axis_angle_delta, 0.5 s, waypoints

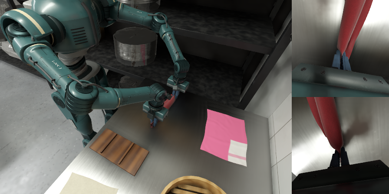R 496 -79 873, -1 0 -100, 98 -18 -1, 6. L 535 156 874, -1 1 -100, -98 18 1, 5. Base. Camera 646 -554 1522, -28 67 -69, 91 41 3

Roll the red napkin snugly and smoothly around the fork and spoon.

right position: 0.2 -0.1 1.4; rotation: -0.61 -0.79 -0.02 0.5; gripper: 0.0
left position: 0.1 0.1 1.2; rotation: 0.05 -1.00 -0.04 0.7; gripper: 0.0
base: 0.0 0.0 0.0
